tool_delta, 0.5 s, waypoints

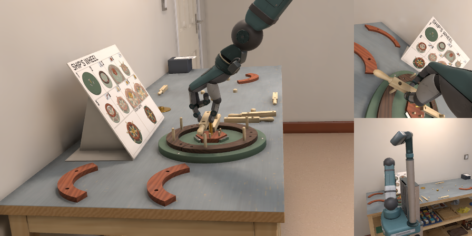R 50 315 1196, 0 100 1, -92 -1 40, 6, tips 16 31 124, 16 60 125, 7 45 62. Base. Camera 417, -2 25 97, 100 7 0

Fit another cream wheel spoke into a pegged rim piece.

R494501508500500501494t499509498i501491497m500500500 B500500500
